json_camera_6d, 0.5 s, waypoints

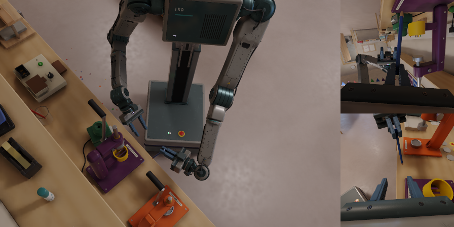R -144 84 1488, 44 82 37, -66 58 -49, 46. L -34 173 1429, -86 -46 23, -50 64 -58, 8. Camera 1575, 7 -43 -90
{"right": {"position": [-0.144, 0.084, 1.488], "rotation": [0.610, 0.029, -0.792, -0.658, 0.575, -0.485], "gripper": 0.046}, "left": {"position": [-0.034, 0.173, 1.429], "rotation": [-0.114, 0.612, 0.782, -0.502, 0.644, -0.577], "gripper": 0.008}}

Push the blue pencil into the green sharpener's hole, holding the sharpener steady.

{"right": {"position": [-0.283, 0.042, 1.498], "rotation": [0.483, -0.053, -0.874, -0.679, 0.608, -0.412], "gripper": 0.068}, "left": {"position": [-0.034, 0.174, 1.429], "rotation": [-0.115, 0.613, 0.782, -0.502, 0.643, -0.578], "gripper": 0.000}}
